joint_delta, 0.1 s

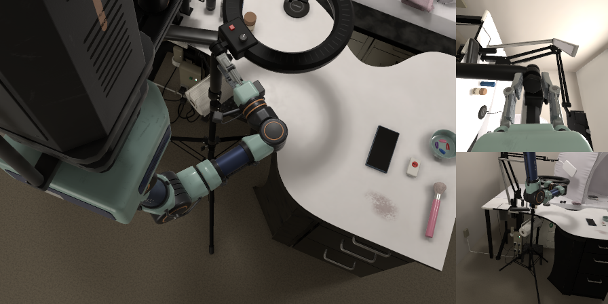R joints 36 6 90 90 -90 0, 445 -35 1105, 59 81 0, -8 6 100, 35. Torso joints 499. Base. Camera -171 -225 2230, 33 7 -94, 37 -93 6

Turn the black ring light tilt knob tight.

R501502502498497680465
